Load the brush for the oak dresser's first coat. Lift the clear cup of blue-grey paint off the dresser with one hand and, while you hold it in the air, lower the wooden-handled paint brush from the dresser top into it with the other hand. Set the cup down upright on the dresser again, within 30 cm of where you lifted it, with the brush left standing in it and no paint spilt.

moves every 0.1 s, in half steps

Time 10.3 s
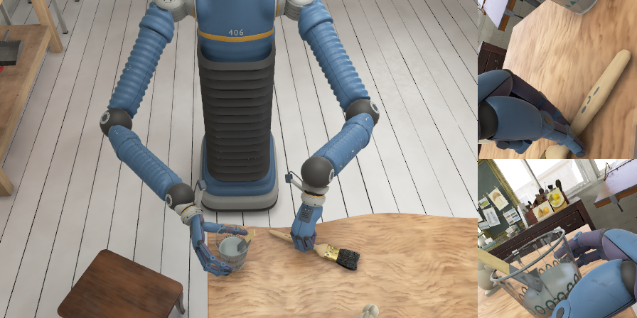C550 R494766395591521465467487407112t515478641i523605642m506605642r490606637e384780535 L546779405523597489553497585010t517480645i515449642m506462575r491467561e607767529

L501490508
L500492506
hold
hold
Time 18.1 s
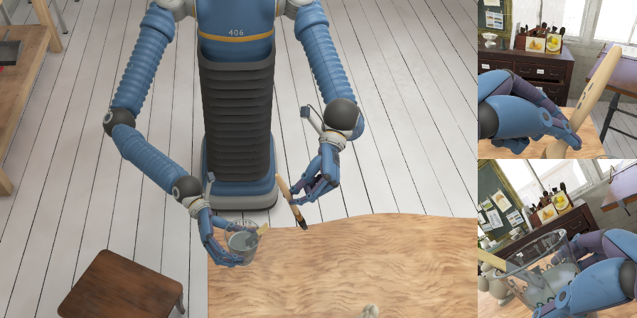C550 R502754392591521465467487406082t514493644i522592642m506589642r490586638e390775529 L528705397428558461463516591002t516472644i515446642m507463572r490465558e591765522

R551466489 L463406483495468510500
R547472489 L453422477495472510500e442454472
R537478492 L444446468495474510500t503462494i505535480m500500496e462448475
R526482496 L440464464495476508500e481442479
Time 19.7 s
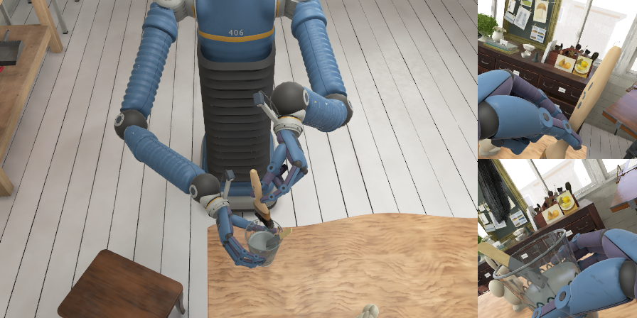C550 R514748389591521465467487407082t514493644i522592642m506589642r490586638e401772524 L509686384439547437434514574002t517471645i515445642m506463568r490465558e577746513

hold
R500494504
R502494504
hold
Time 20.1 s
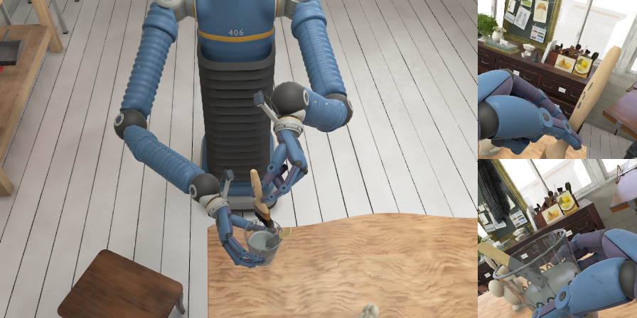C550 R514748389591521465467487407082t514493644i522592642m506589642r490586638e401772524 L509686384439547437434514574002t517471645i515445642m506463568r490465558e577746513

L500498504
L500504506498504500500e512500501
L498518506496510500500e524512508
L498534506494516502500e523530512
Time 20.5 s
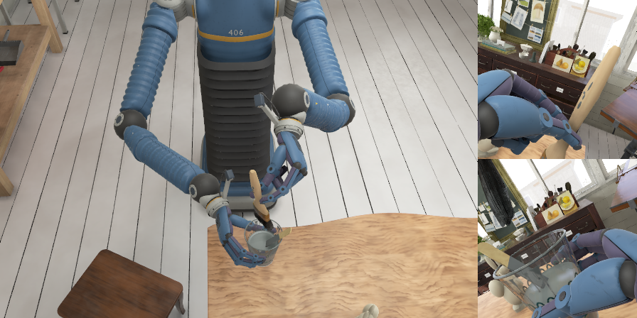C550 R514748389591521465467487407082t514493644i522592642m506589642r490586638e401772524 L509687384438547437436515575002t517471645i515445642m506463568r490465558e580747514

L494548504494522502500e519542513
L494556500494524502500e517542513
L494556498496520502500
L494552498498514500500
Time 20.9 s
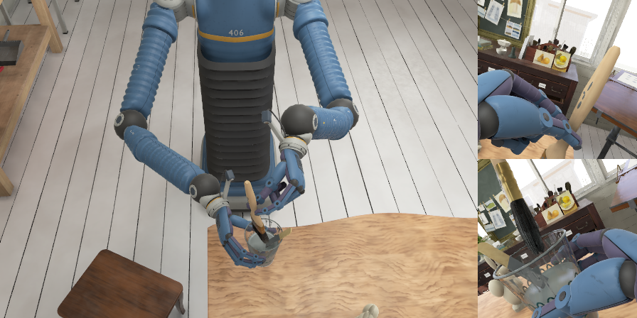C550 R514748389591521465467487407082t514493644i522592642m506589642r490586638e401772524 L507698384428544446447517583002t517471645i515445642m506463568r490465558e584755517

L492552497500508500500
L492548495
L492544495
L494534498
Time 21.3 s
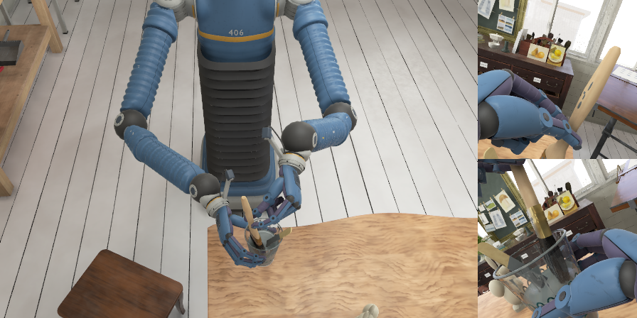C550 R514748389591521465467487407082t514493644i522592642m506589642r490586638e401772524 L506711383426544449452517586002t517471645i515445642m506463568r490465558e584762519

L498522500500500498500
L500512502
hold
L500498504
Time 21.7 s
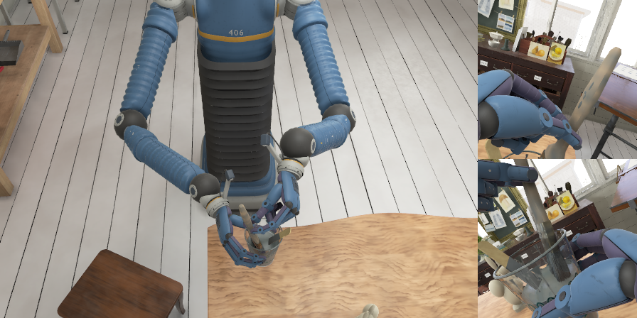C550 R514748389591521465467487407082t514493644i522592642m506589642r490586638e401772524 L505715382426544449452518586002t517471645i515445642m506463568r490465558e584764520

hold
hold
hold
L500496502
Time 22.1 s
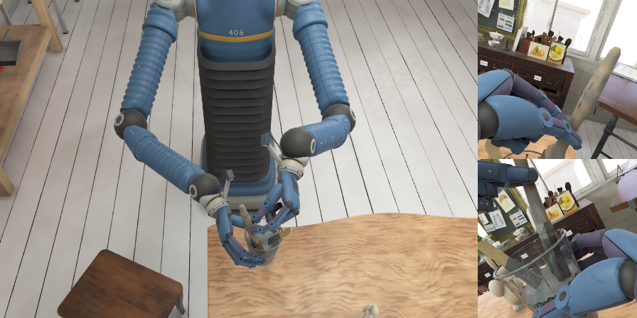C550 R514748389591521465467487407082t514493644i522592642m506589642r490586638e401772524 L505715382426544449452518586002t517471645i515445642m506463568r490465558e584764520

L500502502
L500506502e502498500
L500508504e504500500
L502504504502500498500
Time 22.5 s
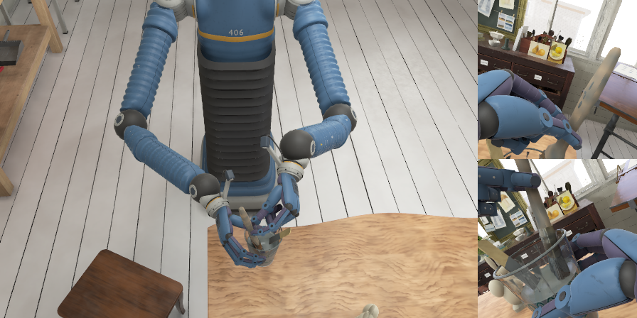C550 R514748389591521465467487407082t514493644i522592642m506589642r490586638e401772524 L505717382426545449452518586002t517471645i515445642m506463568r490465558e585764520

L502508504
L502504504
L502506504500500498500
L502506504
